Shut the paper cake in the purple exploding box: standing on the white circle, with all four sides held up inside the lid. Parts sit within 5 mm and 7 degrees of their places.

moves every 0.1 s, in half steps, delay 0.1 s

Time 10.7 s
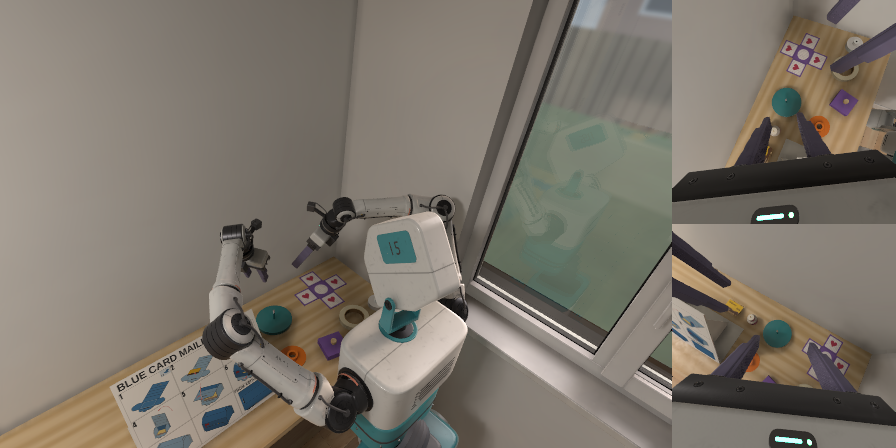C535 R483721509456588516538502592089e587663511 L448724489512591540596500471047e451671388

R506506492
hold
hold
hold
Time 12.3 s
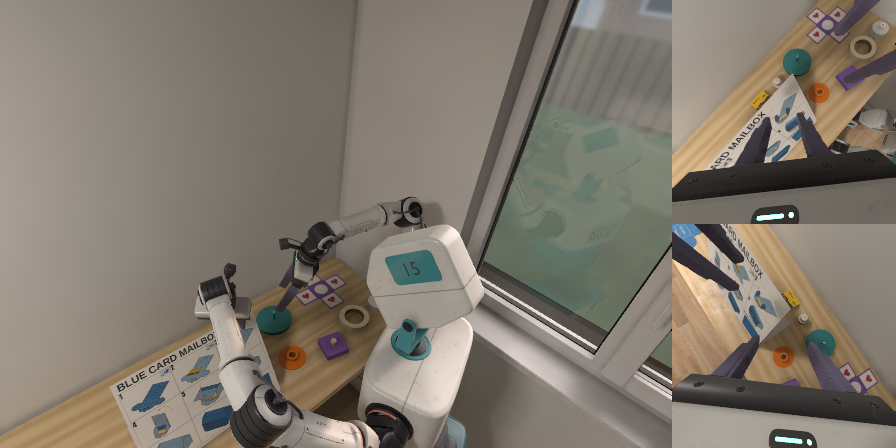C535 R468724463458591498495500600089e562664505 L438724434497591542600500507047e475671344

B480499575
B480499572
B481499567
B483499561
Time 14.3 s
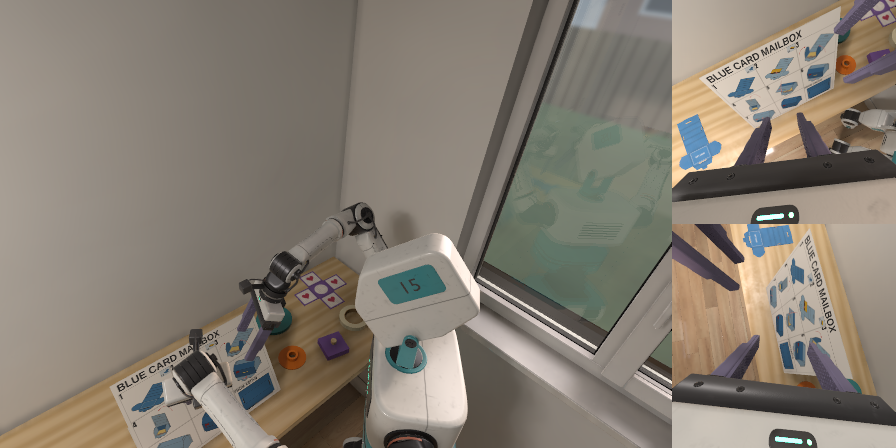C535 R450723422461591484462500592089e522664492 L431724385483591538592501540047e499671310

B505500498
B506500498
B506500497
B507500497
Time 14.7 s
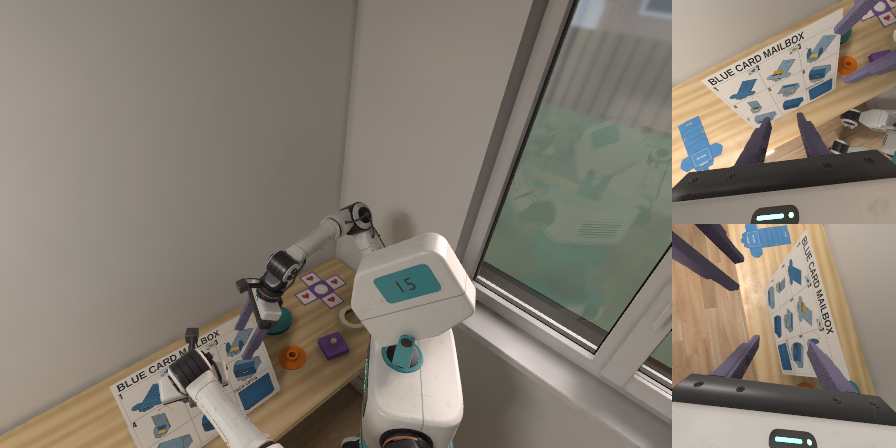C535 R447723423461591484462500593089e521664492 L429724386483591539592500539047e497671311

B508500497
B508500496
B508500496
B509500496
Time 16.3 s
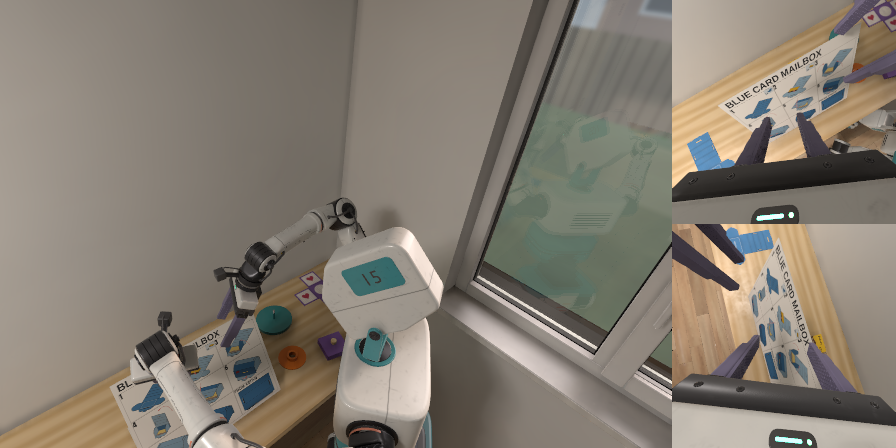C535 R432723432460591486468500595089e510664497 L411724397485591539594500534047e476671317

B509500496
B508500496
B508500496
B507500497
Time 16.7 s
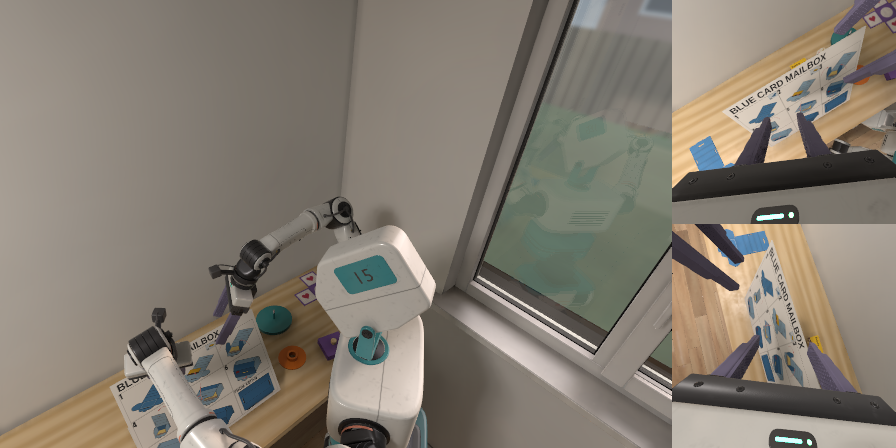C535 R429723435460591487469500595089e507664499 L408724399486591540594500533047e471671319

B506500497
B505500497
B505500498
B504500499
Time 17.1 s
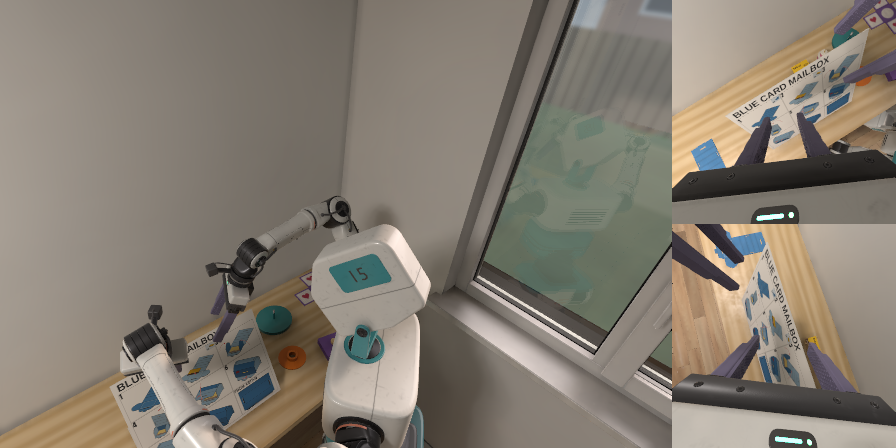C535 R427723436460591487470500595089e505664500 L405724401486591540595500532047e467671320

L500500500 B503500499
hold
hold
hold
hold
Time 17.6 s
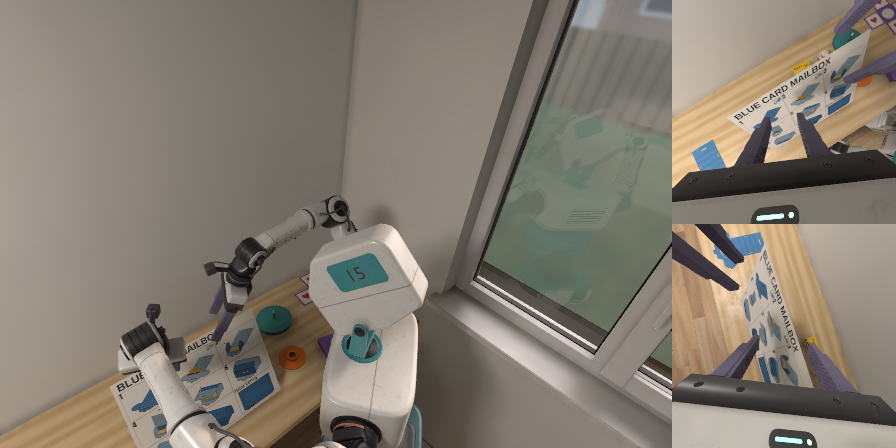C535 R426723437460591487470500595089e504664500 L404724402486591540595500532047e466671321

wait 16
B500500498
B500500488
B500500472
R500500503 L500500503 B500500462
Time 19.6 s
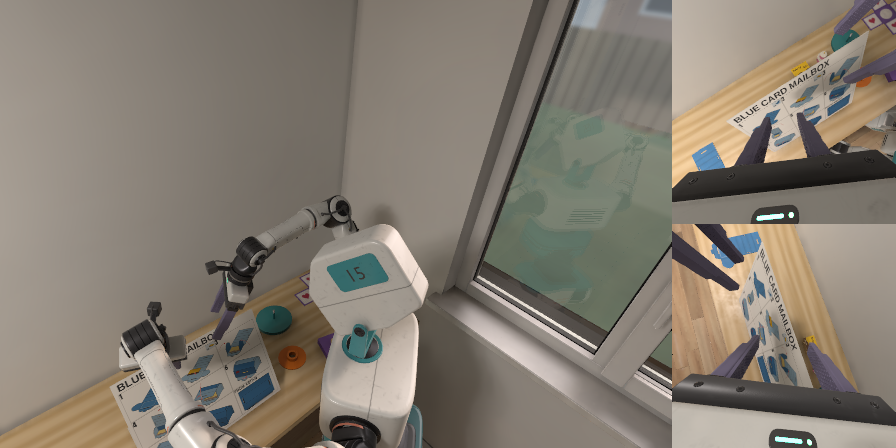C535 R426723439459591489472500596089e506664500 L404724405487591540596500530047e464671322

B500500466
B500500481
B501500490
B504500484
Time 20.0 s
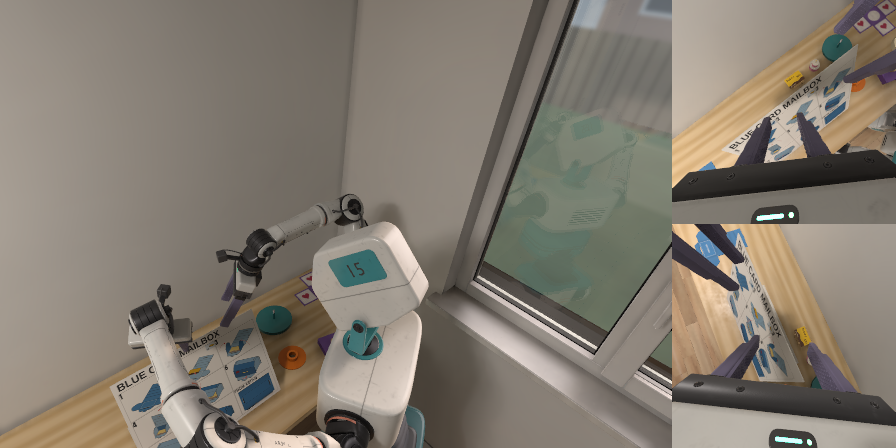C535 R430723450458591492481500598089e515664504 L405724417491591541598500521047e457671330

B508500469
B512500454
B515499443
R501500501 L500500503 B516499435
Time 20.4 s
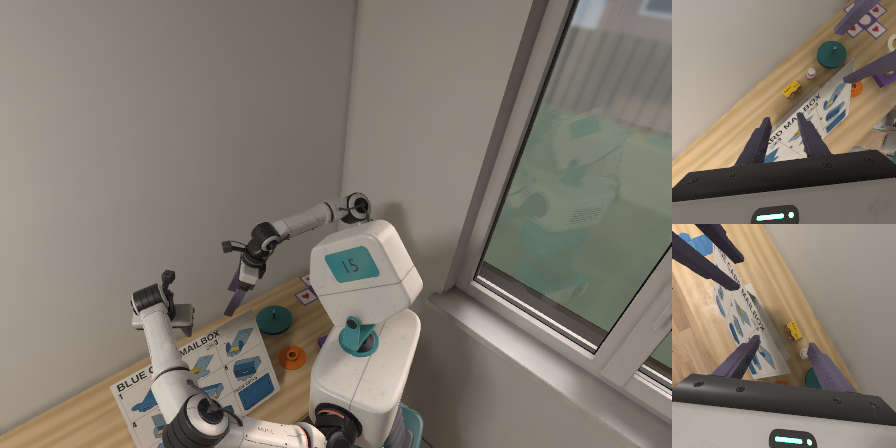C535 R432723463458591497491500600089e521664507 L403724433495591542599500511047e448671339

B517499430
R501500501 B518499428
L501500501 B518499430
B516499435
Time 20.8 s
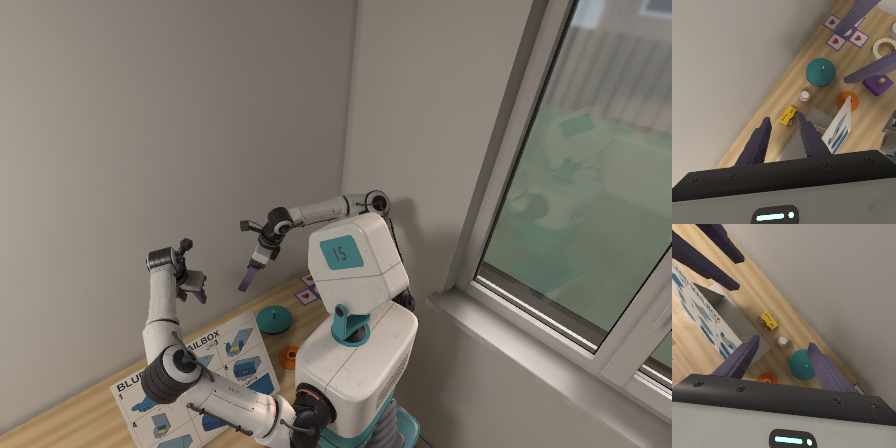C535 R440723488458591505513500599089e536664512 L406724466504591542599500489047e430671363

B514499442
L500498497 B511499452
B508499465
B505500479
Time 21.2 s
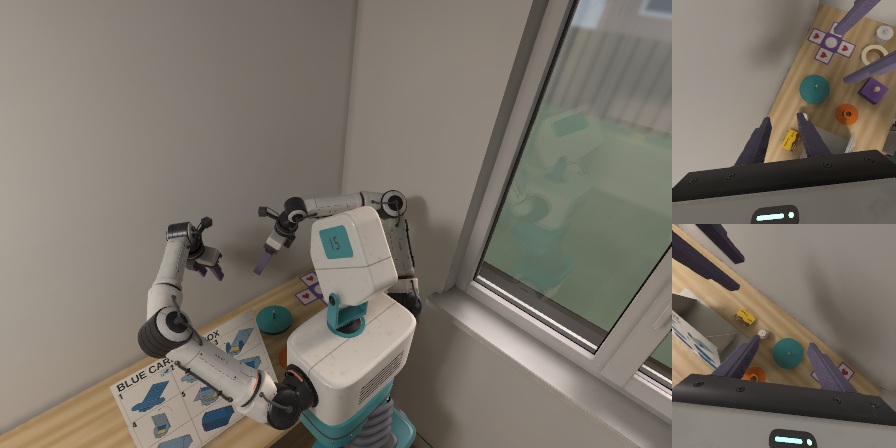C535 R450724507460591512529500596089e550664514 L413724490511591540596500473047e418671387

L499500496 B502500491
R497500497 B498500491
B494500480
B491500466
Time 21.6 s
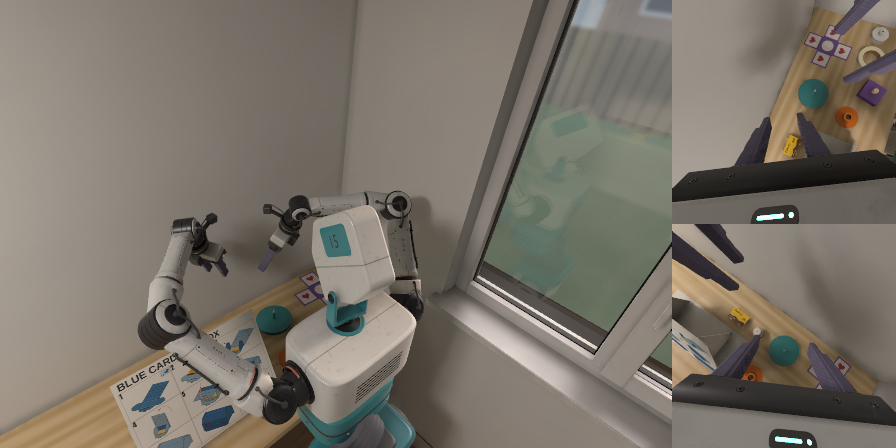C535 R454724510460591514533500594089e554664514 L415724494513591540595500469047e417671393

R504498502 L504498502 B488501453
B486501443
L501500501 B484501435
L501500501 B482501430
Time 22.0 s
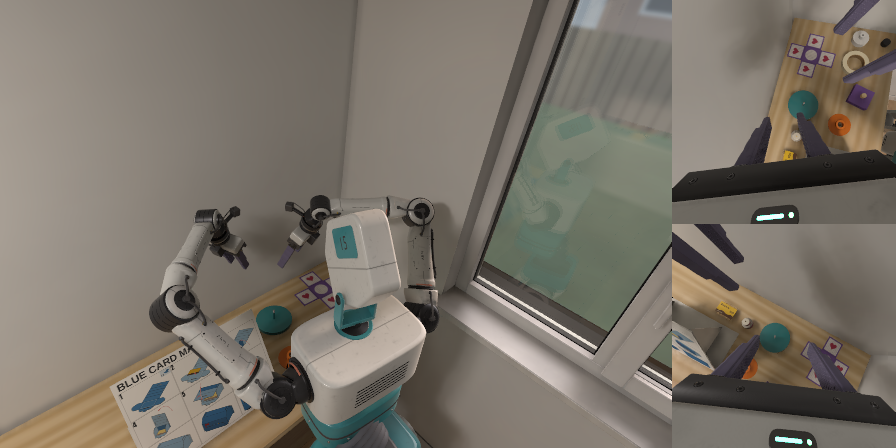C535 R473723516463591520547500588089e570664505 L433724506519591538589500455047e418671404

R503500500 B481501427
B482501427
B483501429
B483501433
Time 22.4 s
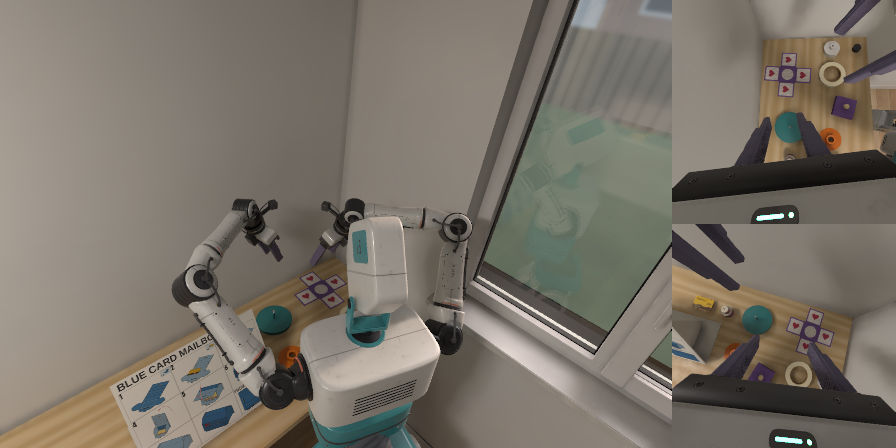C535 R502723519468591528565500576089e595664487 L461724519527591532577500436047e423671422

B485501440
B487501450
B490501461
R496502501 B493500473
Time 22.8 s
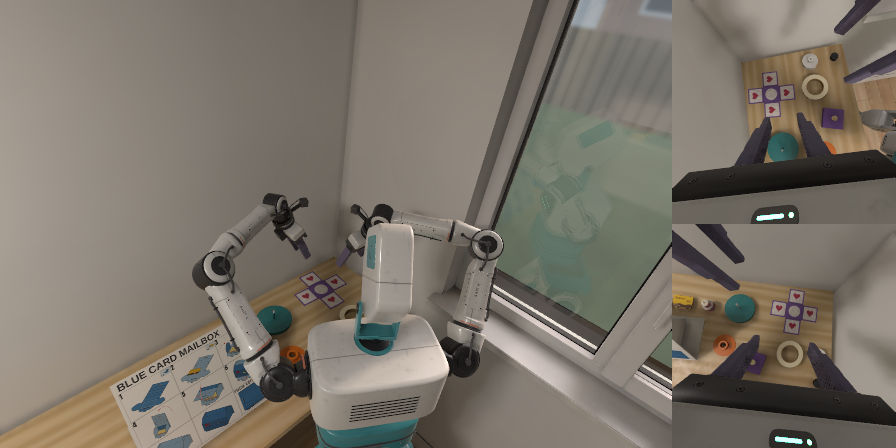C535 R525723516473591533578500563089e611664468 L484724523532591527565500424047e431671436

L497500500 B497500487
R497500500 L496500498
hold
hold
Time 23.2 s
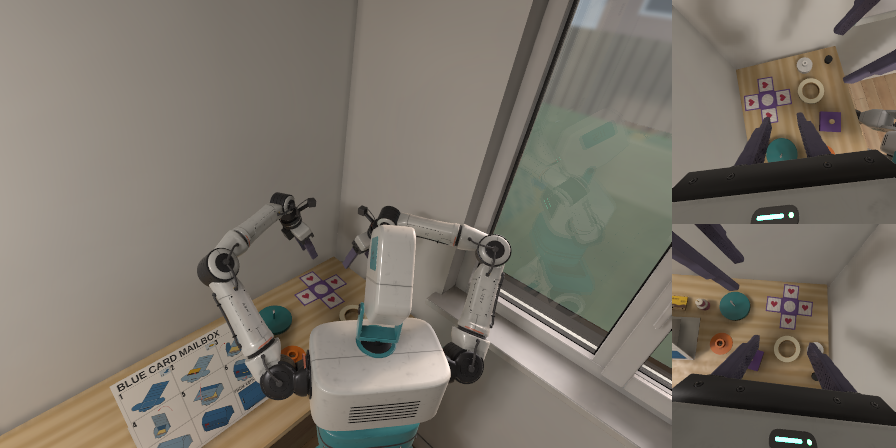C535 R529723515475591534580500560089e615664463 L488724524533591526562500421047e433671439

hold
R501500501 L501500501
hold
hold
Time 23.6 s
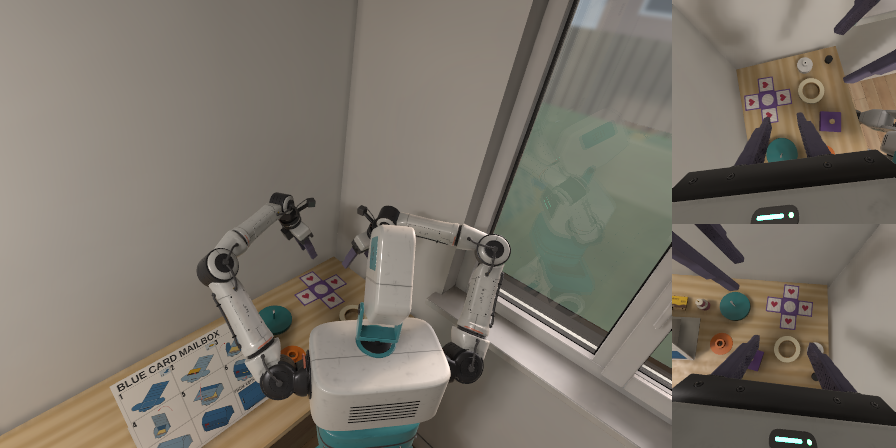C535 R528723516475591534580500560089e614664463 L488724524533591526562500422047e433671439

hold
R495528510 L497530511501502499500
R491558519 L492564524503504494500
R488578528 L489588535505504493500
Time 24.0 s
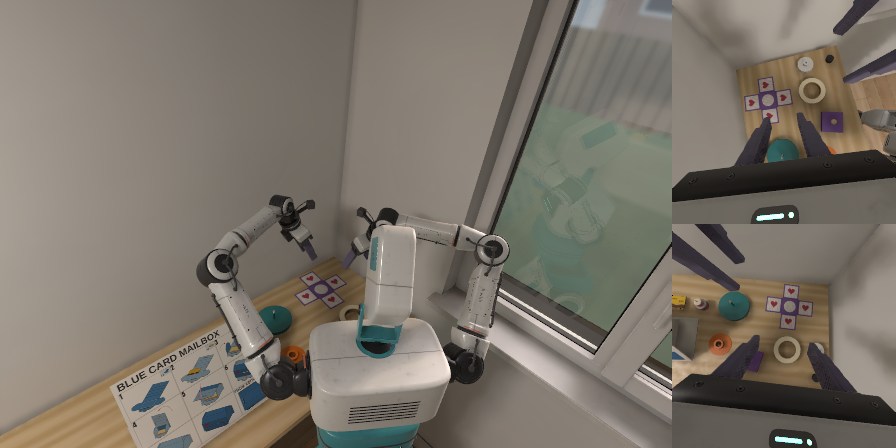C535 R528727517475591534580500560089e614664464 L488728525534590527561500421047e432672440

R487586531500498500500 L489596538505504493500
R486592529 L490598536505504493500e483548526
R486592532 L489598538506504492500e486550526
R486590532 L489600538506506492500e488556528
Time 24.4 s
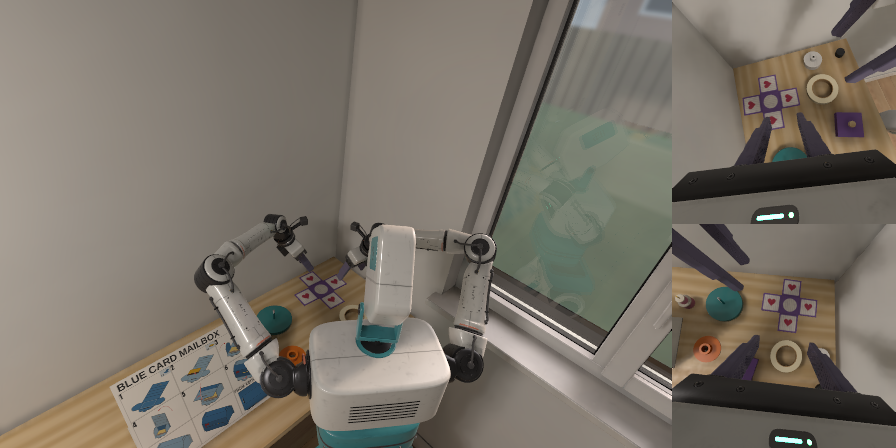C535 R525747523475591533579500561089e610670471 L486749534540587528558500419047e428682445

R486592532 L489598538506506492500
R486592529e468534530 L490588536506504495500
R486590529501498499500e465536530 L490580534504502496500
R486586532e468542530 L490570531504502496500
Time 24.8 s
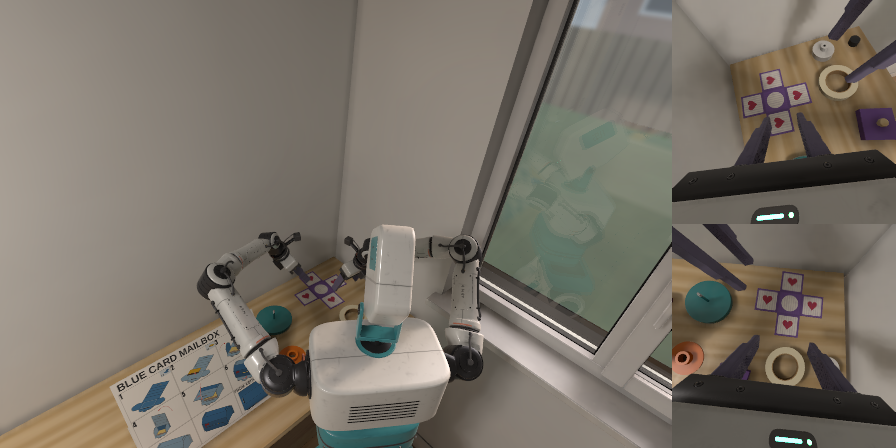C535 R522767530475591533579500561089e604678478 L483770542546584530555500417047e426696452

R486584532 L492562529504502496500
R486576532e479558530 L493546522
R486566532501498501500e483562529 L497528514501500499500
R487558531e482554522 L500514506
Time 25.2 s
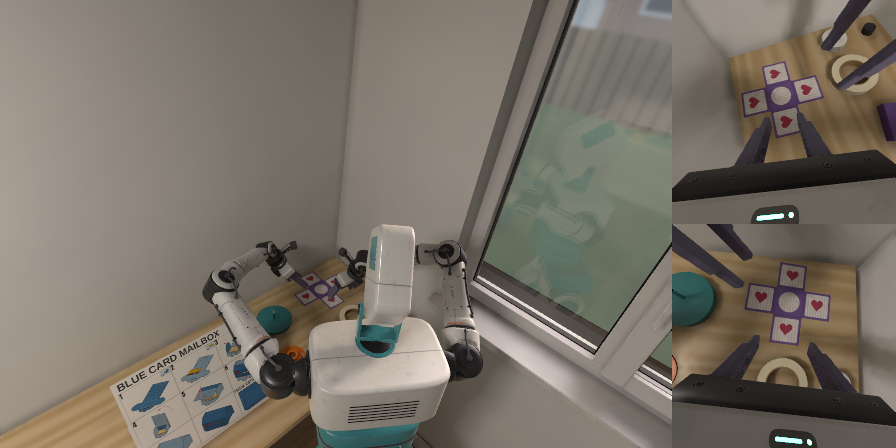C535 R518785537475591533579499562089e597689485 L481782547548582531554500416047e427706457

R486552529
R489538521
R494524514
R498510507
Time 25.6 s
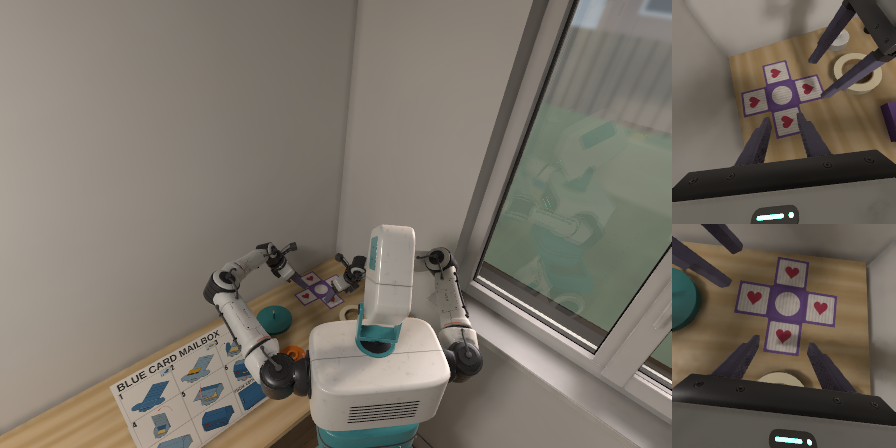C535 R516795543474591533578499563089e593700489 L481783548548582531554500416047e428707458

hold
R500500500
hold
R500502500
R499516496e501514504
